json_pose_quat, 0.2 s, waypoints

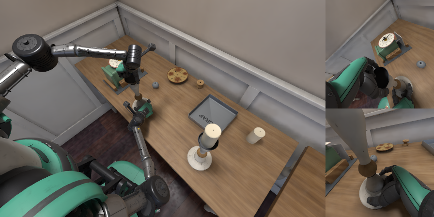R 517 51 26, 31 66 -68, 92 -40 2, 52, tips 26 3 125, 20 97 125, 6 45 63, -10 43 57, -22 42 51. L 528 62 256, 0 1 -100, -24 -97 -1, 42, tips 17 -8 124, 15 -86 126, 7 -43 74, -10 -40 66, -22 -39 59. Base. Camera 174 -375 794, 42 33 -84, 51 -86 -8
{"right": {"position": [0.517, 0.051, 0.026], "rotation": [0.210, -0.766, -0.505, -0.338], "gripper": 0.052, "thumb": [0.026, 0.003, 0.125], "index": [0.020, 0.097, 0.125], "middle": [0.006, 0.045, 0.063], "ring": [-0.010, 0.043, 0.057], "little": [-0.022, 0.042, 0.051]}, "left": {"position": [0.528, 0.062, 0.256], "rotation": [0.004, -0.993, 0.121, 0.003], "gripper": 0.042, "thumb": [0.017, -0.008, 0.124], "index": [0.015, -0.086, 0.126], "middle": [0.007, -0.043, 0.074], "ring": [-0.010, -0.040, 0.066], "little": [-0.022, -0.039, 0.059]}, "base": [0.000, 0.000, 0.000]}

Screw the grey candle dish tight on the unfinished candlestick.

{"right": {"position": [0.515, 0.049, 0.010], "rotation": [0.212, -0.773, -0.504, -0.322], "gripper": 0.038, "thumb": [0.016, 0.014, 0.125], "index": [0.015, 0.079, 0.126], "ring": [-0.010, 0.043, 0.056], "little": [-0.021, 0.042, 0.052]}, "left": {"position": [0.530, 0.064, 0.255], "rotation": [0.005, -0.961, 0.276, 0.004], "gripper": 0.025, "thumb": [0.016, -0.028, 0.123], "index": [0.017, -0.066, 0.125], "middle": [0.007, -0.043, 0.071], "ring": [-0.010, -0.040, 0.063], "little": [-0.021, -0.039, 0.057]}}
